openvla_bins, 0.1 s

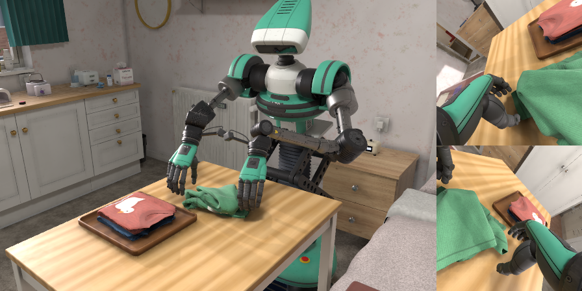R -101 133 1308, 1 94 33, -42 31 -86, 73, tips 15 3 125, 21 91 125, 4 91 125, -12 91 122, -27 93 108. L 87 167 1203, 1 94 34, 32 -32 89, 56, tips 15 -11 124, 21 -83 126, 4 -82 125, -12 -84 122, -28 -85 109. Base. Camera 604, -2 -94 -33

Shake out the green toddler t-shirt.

129 133 129 128 128 128 193 128 128 128 128 128 128 128 128 128 128 128 128 128 128 128 127 133 131 128 127 128 150 128 128 128 128 128 128 128 128 128 128 128 128 128 128 128 128 128 128
